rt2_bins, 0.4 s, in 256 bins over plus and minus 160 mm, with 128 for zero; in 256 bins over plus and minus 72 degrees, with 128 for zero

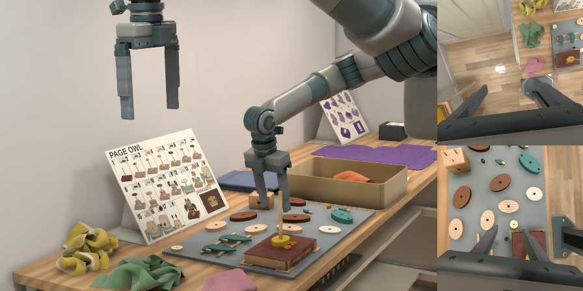R 583 -176 116, -4 -24 -97, -99 15 0, 68. L 519 430 483, 0 0 -100, 0 -100 0, 128. Base. Camera -331 1461 680, 55 -81 -20, -83 -55 -3

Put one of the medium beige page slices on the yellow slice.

0 176 109 97 130 128 123 120 128 128 128 128 128 128 0 128 128 128
